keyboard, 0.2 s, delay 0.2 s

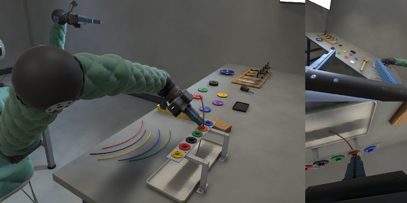R 181 423 779, 73 61 -31, 46 -10 88, 3. L -314 152 1408, 98 7 -18, -16 -15 -97, 110. Camera 1408, 1 41 91, 100 -2 0

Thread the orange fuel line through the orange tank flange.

R> a1 x3
